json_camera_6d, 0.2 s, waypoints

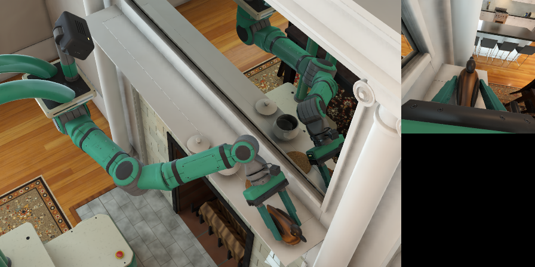R 258 285 1551, 47 88 11, -80 47 -37, 67. Camera 1421, 0 -62 -78
{"arm": {"position": [0.258, 0.285, 1.551], "rotation": [0.378, -0.083, -0.922, -0.799, 0.473, -0.370], "gripper": 0.067}}

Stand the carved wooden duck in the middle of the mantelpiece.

{"arm": {"position": [0.258, 0.260, 1.521], "rotation": [0.378, -0.085, -0.922, -0.800, 0.472, -0.372], "gripper": 0.057}}
